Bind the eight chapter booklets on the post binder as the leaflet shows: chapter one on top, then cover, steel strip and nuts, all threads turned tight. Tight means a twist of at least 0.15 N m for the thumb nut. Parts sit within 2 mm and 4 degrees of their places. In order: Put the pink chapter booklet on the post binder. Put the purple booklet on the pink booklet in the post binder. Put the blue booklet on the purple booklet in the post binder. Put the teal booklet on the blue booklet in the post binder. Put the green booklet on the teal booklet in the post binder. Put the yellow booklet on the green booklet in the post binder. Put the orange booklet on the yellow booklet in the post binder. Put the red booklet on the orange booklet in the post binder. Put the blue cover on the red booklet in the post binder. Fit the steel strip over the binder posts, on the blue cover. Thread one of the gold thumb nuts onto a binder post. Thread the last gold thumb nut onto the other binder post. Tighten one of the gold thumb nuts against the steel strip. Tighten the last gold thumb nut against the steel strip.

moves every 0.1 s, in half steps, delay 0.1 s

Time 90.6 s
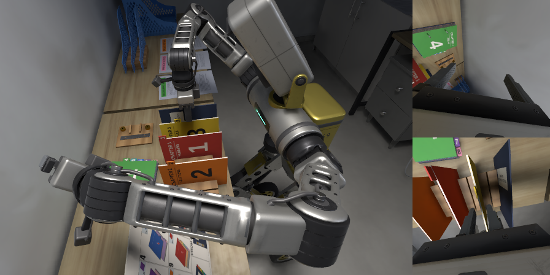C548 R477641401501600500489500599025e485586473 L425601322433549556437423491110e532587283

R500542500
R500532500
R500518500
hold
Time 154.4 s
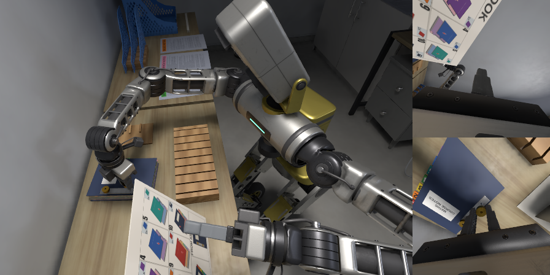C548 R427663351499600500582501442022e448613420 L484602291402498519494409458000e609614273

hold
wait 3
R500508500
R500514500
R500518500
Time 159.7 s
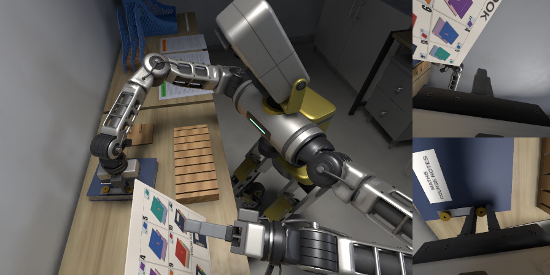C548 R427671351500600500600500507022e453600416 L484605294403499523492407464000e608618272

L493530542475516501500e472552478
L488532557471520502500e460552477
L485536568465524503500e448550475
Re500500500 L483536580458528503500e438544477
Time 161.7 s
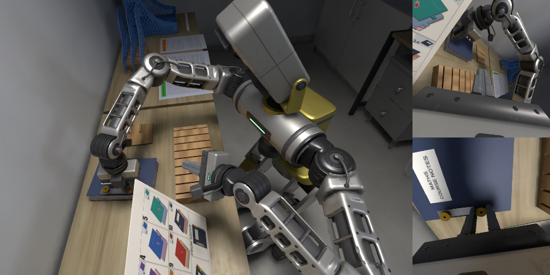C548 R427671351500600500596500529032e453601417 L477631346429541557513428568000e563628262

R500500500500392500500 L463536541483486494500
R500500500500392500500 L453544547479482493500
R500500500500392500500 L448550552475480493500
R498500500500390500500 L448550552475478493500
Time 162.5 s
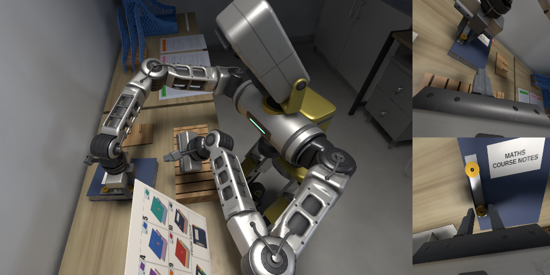C548 R427671351500600500477500597032e450607418 L457651367424562520486454588000e516623286

R500500500500390500500 L449546557475482491500
R500500500500392500500 L449546557475484491500
R500500500500392500500 L452542553479486492500
R500500500500390500500 L456538546485490495500
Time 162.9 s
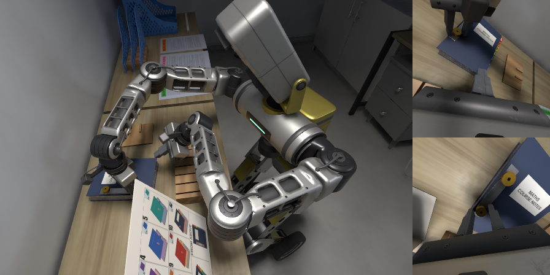C548 R427671351500600500409500541032e449610419 L444661380428569497471473592000e502621309

R500500500500390500500 L466540525
R500500500500392500500 L476542509
R500500498500392500500e500504502 L485536501
R500500500500390500500 L492526500500500500500
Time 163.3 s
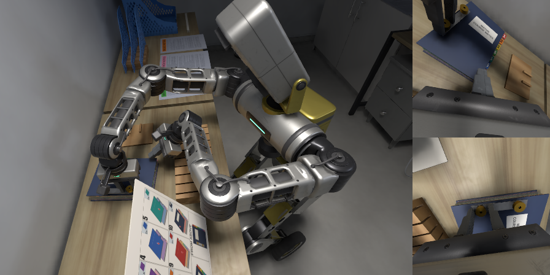C548 R427671351500600500407500462032e448612419 L440669382428569495470475592000e500625316

R500500500500390500500 L496518499
R500500500500392500500 L498512500
R500500500500392500500 L500508500
R500500500500390500500
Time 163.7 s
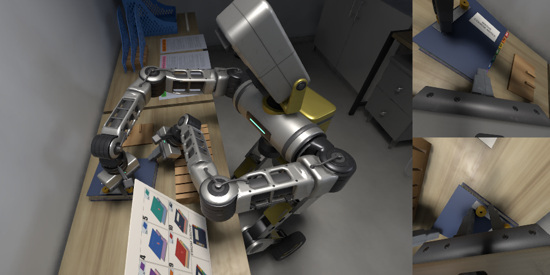C548 R427671351500600500454500411032e448614420 L439671382428569494470475592000e500626317

R498502500502390500500
R500500500502392500500e500502498 L502506500
R500500500500392500500
R500500500500390500500
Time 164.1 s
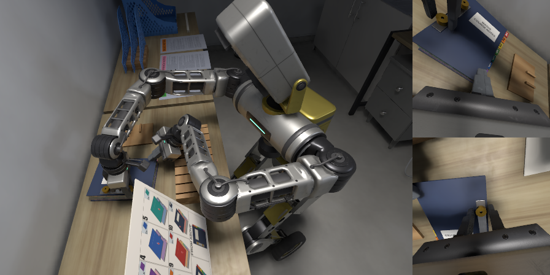C548 R427671351499600500533500406032e448615420 L439671382427569494470475592000e500626317

R498500500500390500500
R498500500500406500468
R500500502500482500500
R500502500500564500500
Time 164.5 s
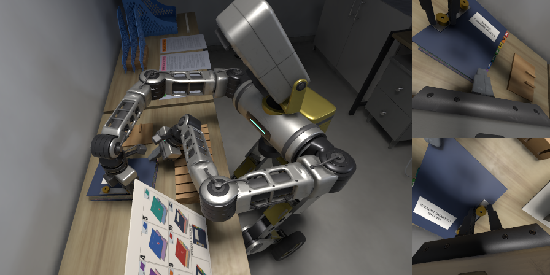C548 R427671351499600500577500436022e447617420 L439671382427569494470475592000e500626317

R500502500500604500500e502488498
R500502500500610500500
R500502500500610498500
R500500500500612498500
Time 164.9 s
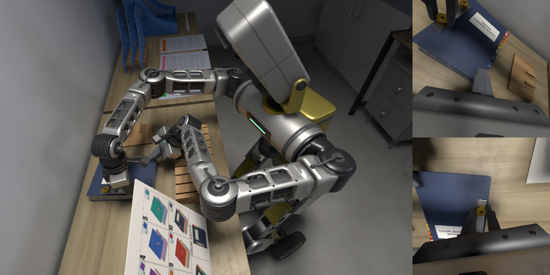C548 R427671351499600500509500400022e448615420 L439671382427569494470475592000e500626317

R500500500500612500500
R500502500500610500500
R500502498500610500500e504484499
R500502498500610500500
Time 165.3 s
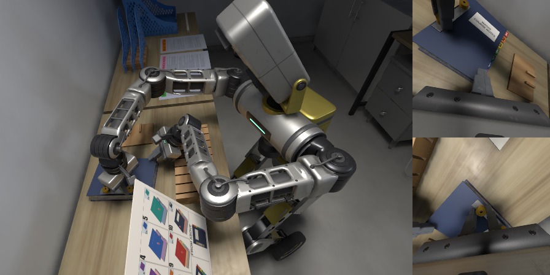C548 R427671351500600500426500433022e448613419 L439671382427569494470475592000e500626317

R500502498500610502500
R500502498500612502500
R500502498498612500500
R498502498498610500500
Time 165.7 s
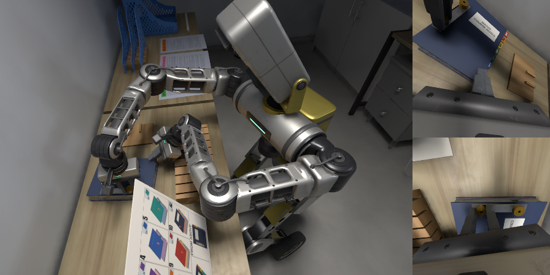C548 R427671351500600500400500509022e449611419 L439671382427569494470475592000e500626317

R498502498500610500500
R498502498500612502500
R498502498500612502500
R498502498498610502500e504484499
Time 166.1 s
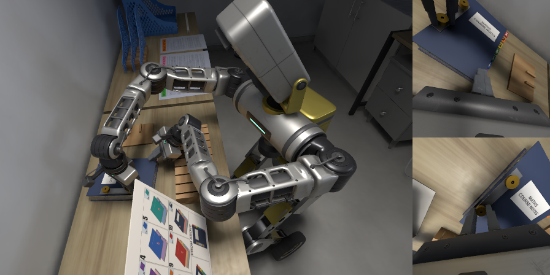C548 R427671351500600501431499573022e449609419 L439671382427569494470475592000e500626317

R498502500498610500500
R498502500500612500500
R498502500500612500500
R498502500500610502500
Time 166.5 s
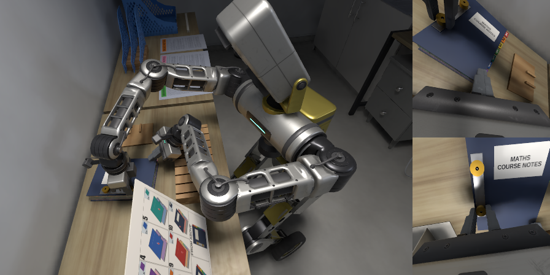C548 R427671351500600500507500600022e450606418 L439671382427569494470475592000e500626317

R498502500500610502500
R498502500500612500500
R498502500500612500500e509482494
R498502500500610500500
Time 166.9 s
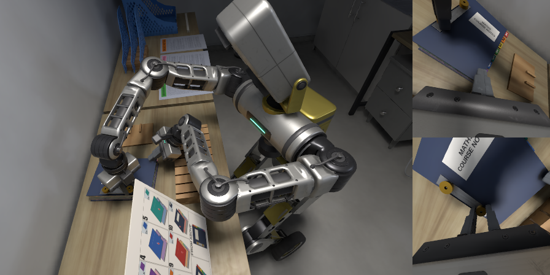C548 R427671351500600500578500563022e452603417 L439671382427569494470475592000e500626317

R498502500500610500500
R498502500500604500500
R500502500500566500500
R500502500500524500500
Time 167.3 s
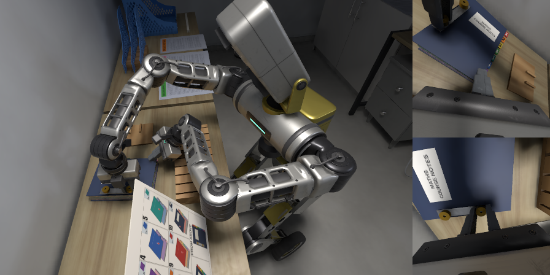C548 R427671351500600500600500498022e453600416 L439671382427569494470475592000e500626317

hold
hold
R500502500500454500510
R500502500500408500500
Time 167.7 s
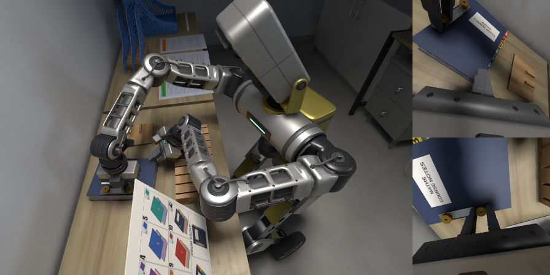C548 R427671350500600500599500511031e453601416 L439671382427569494470475592000e500626317

R498500502500390500500
R498500500500390500500
R498500500500390500500
R500500500500390500500
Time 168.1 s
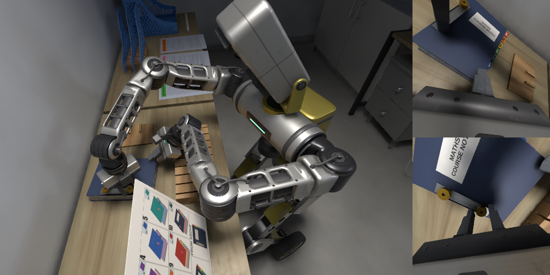C548 R427671351500600500560500580032e451605418 L439671382427569495470475592000e500626317

R500500500500388500500e497506503
R500500500500388500500
R500500500500390500500
R500502500500390500500
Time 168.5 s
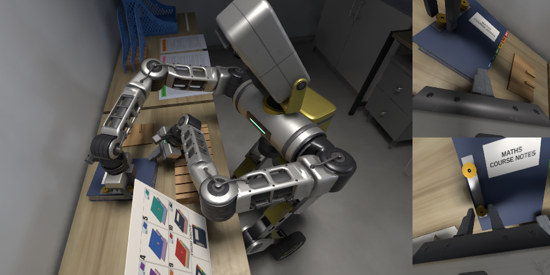C548 R427671351500600500483500598032e450607418 L439671382427569494470475592000e500626317

R498500500500388500500
R500500500500388500500
R500500500500390500500
R500502500500390500500
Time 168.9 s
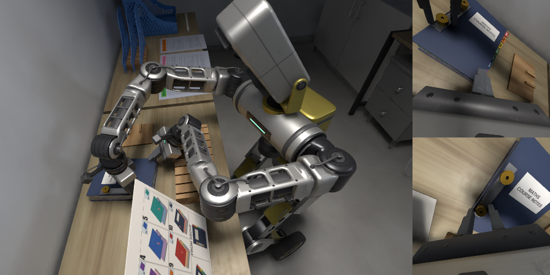C548 R427671351500600500416500554032e449610419 L439671382427569494470475592000e500626317

R498502500500390500500
R498500500502390500500e500504500
R500500500502390500500
R500500500500388500500
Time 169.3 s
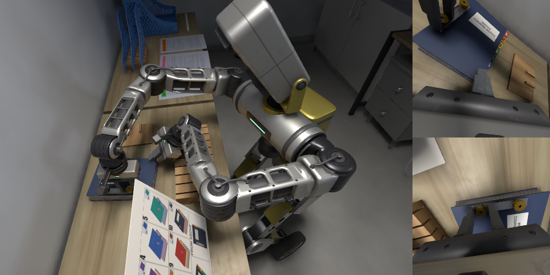C548 R427671351499600500406499465032e449612419 L439671382427569494470475592000e500626317

R500502500500388498500
R500500500500390500500
R500500500500390500500
R498500500500388500500
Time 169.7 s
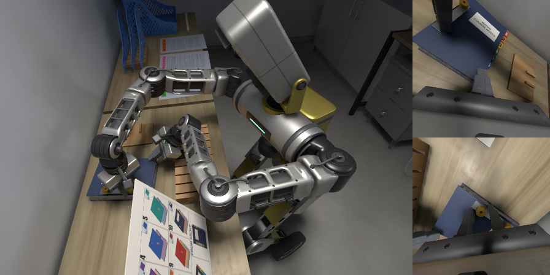C548 R427671351499600500452500412032e448614420 L439671382427569494470475592000e500626317

R498502500502388500500
R500500500502390500500e500502498
R500502500500390500500
R500500500500390498500
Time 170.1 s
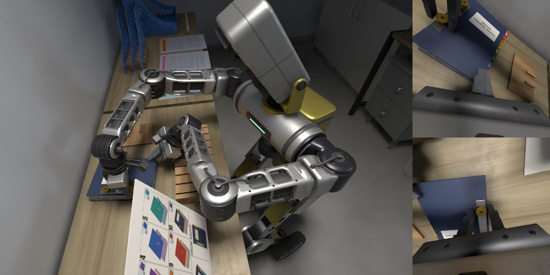C548 R427671350499600500532500405032e448615420 L439671382427569495470475592000e500626317

R500500502502390498500
R500500500500404500468
R500502500500480500500
R498500500500562500500
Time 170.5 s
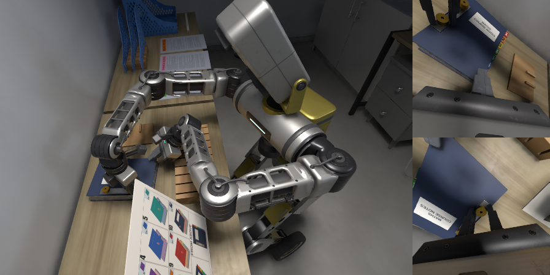C548 R427671351500600500577500436022e447617420 L439671382427569494470475592000e500626317

R498500500500602500500e502488498
R498500500500610502500
R498500500500612502500
R498500500500612500500
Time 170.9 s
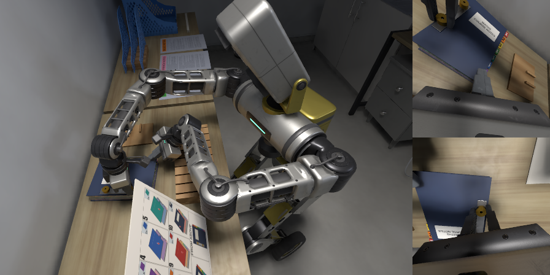C548 R427671351499600500509500400022e448615420 L439671382427569494470475592000e500626317

R498500500500612500500
R498500500500610500500
R498500500500610502500e504484501
R498500500500612502500
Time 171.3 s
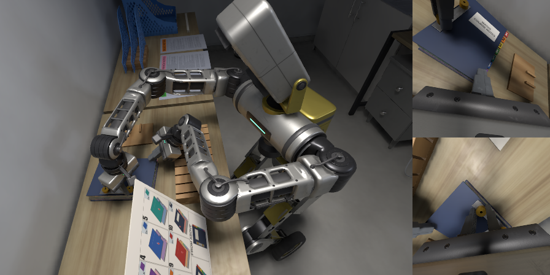C548 R427671351500600501433500426022e448613419 L439671382427569494470475592000e500626317

R498500500500612502500
R498500500498610502500
R498500500498610502500
R498500500500612500500
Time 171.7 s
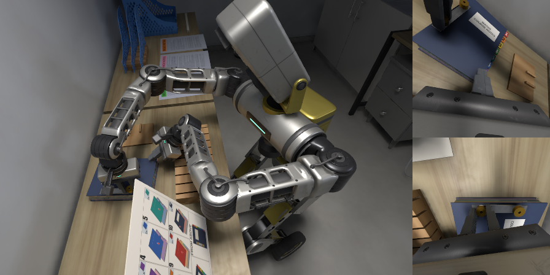C548 R427671351500600500400500498022e449611419 L439671382427569494470475592000e500626317

R498502500500612500500
R498502500500610500500e505484497
R498502500500610502500
R500502500500612502500
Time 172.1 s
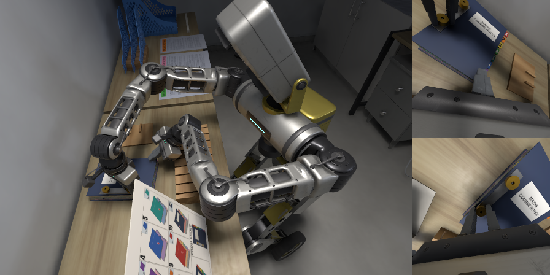C548 R427671351500600500431500572022e449609419 L439671382427569494470475592000e500626317

R500502500500612500500
R500502500500610500500
R500502500500610500500
R500502500500612500500
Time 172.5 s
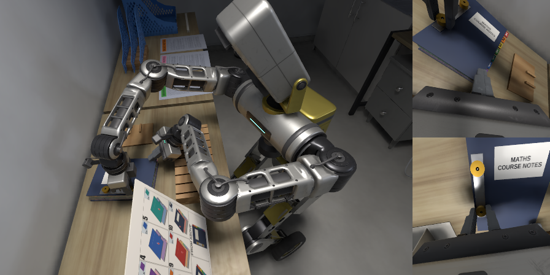C548 R427671351499600500506500600022e450607418 L439671382427569494470475592000e500626317

R500502500500612500500
R500502500500610500500e508484493
R500502500500610500500
R500502500500612500500
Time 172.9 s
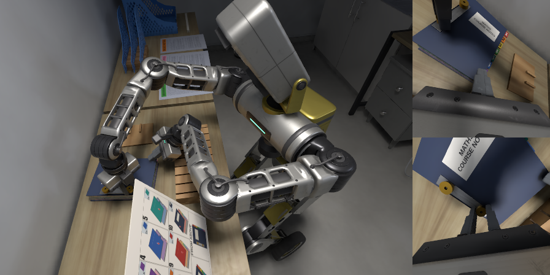C548 R427671351500600500577500563022e451604417 L439671382427569494470475592000e500626317

R500502500500612500500
R500502500500602502500
R500502500500564502500
R500500500500524500500
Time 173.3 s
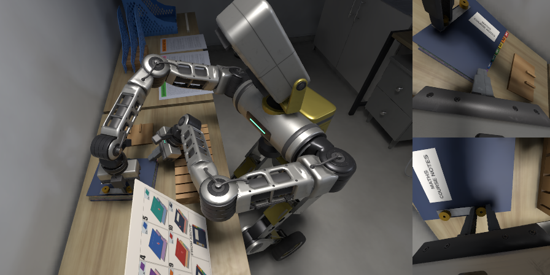C548 R427671351499600500600501500022e453601416 L439671382427569494470475592000e500626317

hold
hold
R500500500500454500510
R500500500500408500500
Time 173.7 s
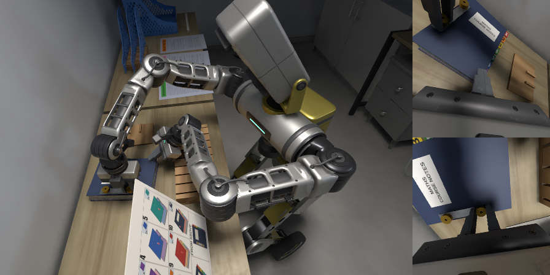C548 R427671351499600500599501511032e452601417 L439671382427569494470475592000e500626317

R498502500500390500500e495510505
R498502500500390498500
R498500500500390500500
R500500500500390500500
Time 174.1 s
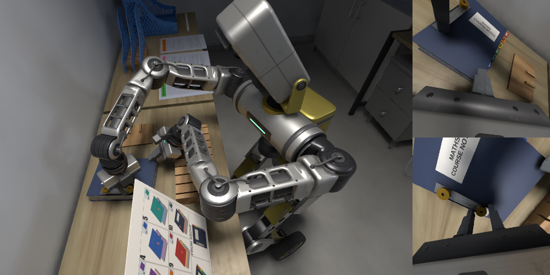C548 R427671350500600500560500580032e451604418 L439671382427569494470475592000e500626317

R500500500502388500500
R498500500500388500500
R500502500500390500500
R500500500500390500500
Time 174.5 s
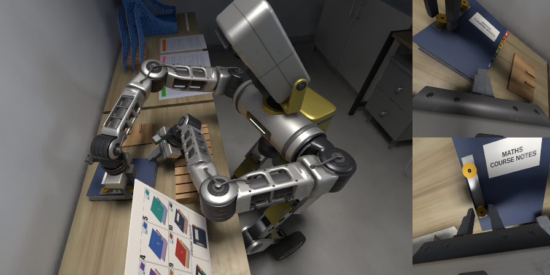C548 R427671351499600500482500598032e450608419 L439671382427569494470475592000e500626317

R500500500500388500500
R498500502500388500500
R500502500500390500500e498506500
R500502500502390500500
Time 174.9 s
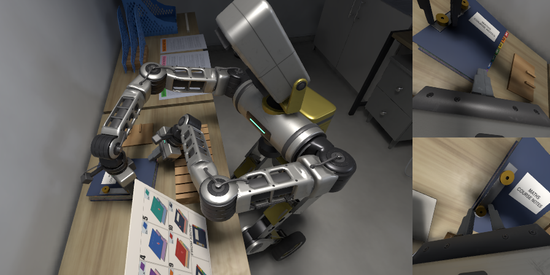C548 R427671351500600500416500554032e449610419 L439671382427569495470475592000e500626317

R500500500500388500500
R500500500500388498500
R498500500500390500500
R500500498500390500500
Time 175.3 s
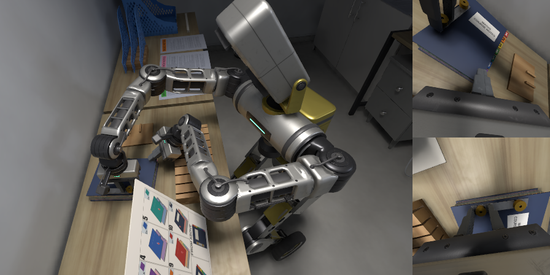C548 R427671351500600500406500465032e448612419 L439671382427569495470475592000e500626317

R500502500502388500500
R500500500502388500500e500502500
R500500500500390500500
R500500500500390500500
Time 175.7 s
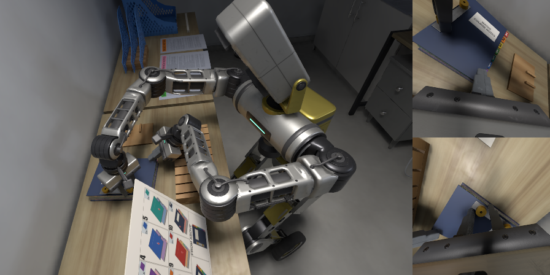C548 R427671351499600500453500412032e448614420 L439671382427569494470475592000e500626317

R498502500500388498500
R498502500500388498500
R500500500500390500500
R500500500500390500500
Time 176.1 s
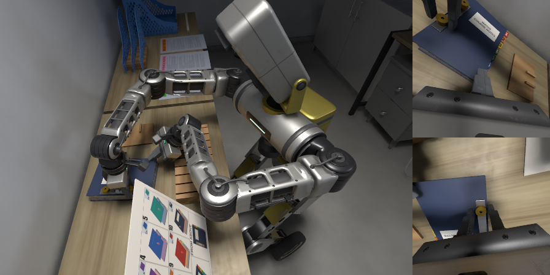C548 R427671351500600500533500406032e448616420 L439671382427569494470475592000e500626317

R500500500500388500500
R500502500502404500468e502496500
R500500500502480500500
R498500500500562500500
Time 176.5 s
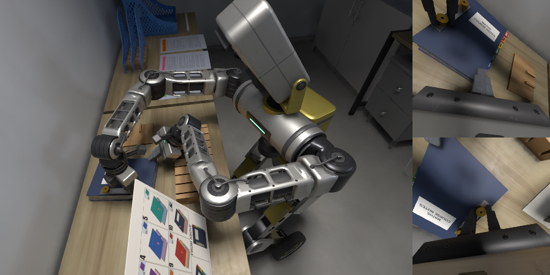C548 R427671351500600500577501437022e448616420 L439671382427569494470475592000e500626317

R498500500500604500500
R500500500500612500500
R500500500500612502500
R500500500500610502500
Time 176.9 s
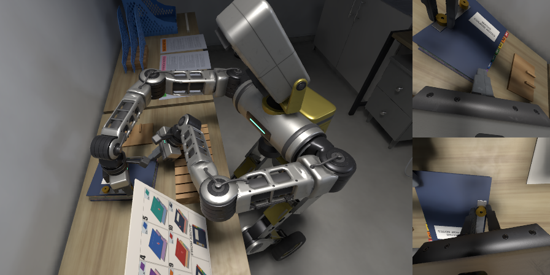C548 R427671351500600500509500400022e448615420 L439671382427569494470475592000e500626317

R500500500500610500500
R500500500498610500500
R500500500498612500500
R500500500500612500500e503486497
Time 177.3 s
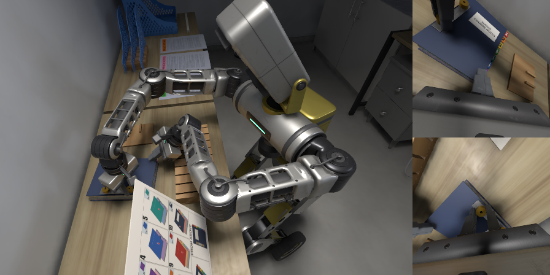C548 R427671351500600500434500425022e448614420 L439671382427569494470475592000e500626317

R498500500500610500500
R498500500500610500500
R498500500500612502500
R498500500500612502500
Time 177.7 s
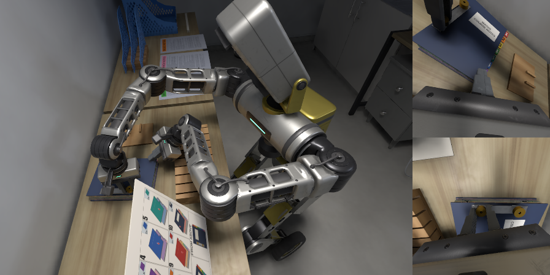C548 R427671351500600500400500508022e449612419 L439671382427569494470475592000e500626317

R498500500500610500500
R498500500500610500500e505484497
R498500500500612502500
R498500500500612502500
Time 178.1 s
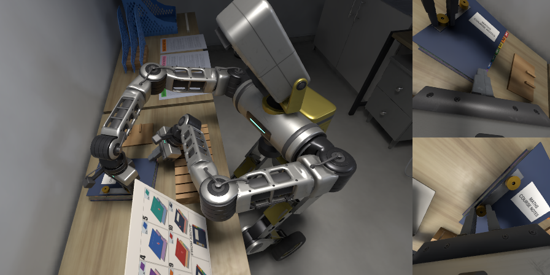C548 R427671351500600500430500572022e449609419 L439671382427569494470475592000e500626317

R498500500500612500500
R498500500500610500500
R498500500500610502500
R498500500500612502500
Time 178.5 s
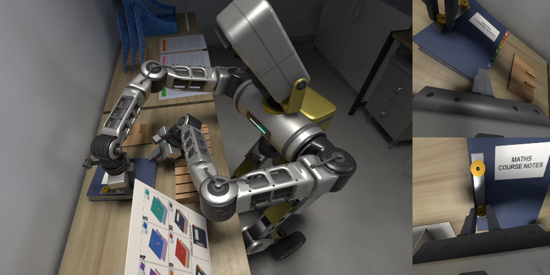C548 R427671351500600500505500600022e450607418 L439671382427569494470475592000e500626317

R498500500500612500500
R498500500500610500500e508482493
R498500500500610500500
R498500500500612500500
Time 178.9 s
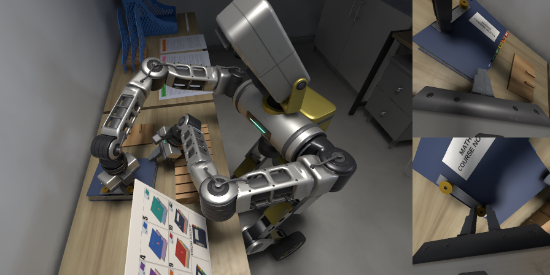C548 R427671351500600500583500556022e451604417 L439671382427569494470475592000e500626317

R500500500500612500500
R500500500500604502500
R500500500500566500500
R500500500500524500500
